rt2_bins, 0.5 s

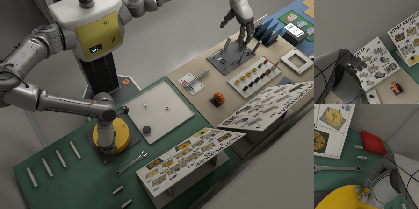R 596 -246 86, 0 0 -100, 78 -62 0, 5, tips 16 36 135, 17 66 136, 7 47 80, -11 44 71. L 589 380 406, 0 0 -100, -100 0 0, 104, tips 9 10 133, 25 -112 135, 7 -113 135, -11 -113 131. Base. Camera 915 -279 1025, -35 31 -88, 60 80 4

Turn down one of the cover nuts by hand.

0 125 145 128 128 128 128 244 129 128 127 129 129 128 128 128 128 128 128 128 129 129 127 128 128 128 0 128 128 128 128 128 128 128 128 128 128 128 128 128 128 128
